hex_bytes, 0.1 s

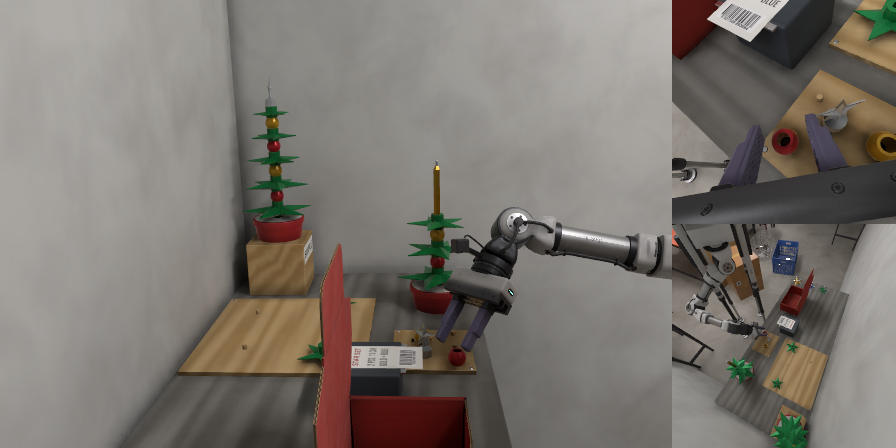R 179 467 1060, -54 70 -47, -66 0 75, 44. Base. Camera 512, -1 24 97, 100 4 0

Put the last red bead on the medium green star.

7E37EF8118008008009A4800800800
